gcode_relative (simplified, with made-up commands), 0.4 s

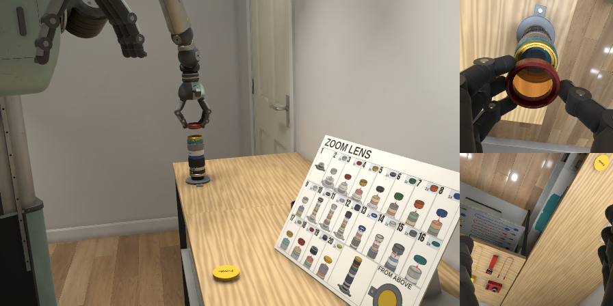R 515 45 1348, 0 0 -100, 0 100 0, 126, tips 0 -75 145, 23 74 147, 0 74 147, -23 74 147. L -138 682 1063, 0 0 -100, -41 -91 0, 47, tips 0 30 145, 23 -28 146, 0 -36 147, -23 -26 146. Base. Camera 1231 -270 1363, -75 61 -24, 64 77 -5

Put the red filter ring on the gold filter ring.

T2 G91 G1 X5.6 Y-3.3 Z-21.5 A0.0 B0.0 C0.0 S32.8
